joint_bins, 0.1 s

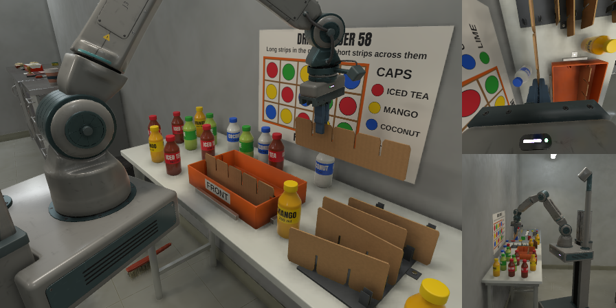R joints 17 30 -30 99 22 50 53, 476 -338 204, 10 -4 -99, -93 34 -11, 1. Torso joints 533. Base. Camera -226 -519 434, 77 50 -39, 53 -85 -2

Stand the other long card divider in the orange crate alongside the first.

118 121 127 137 124 126 137 1 128 128 128 128
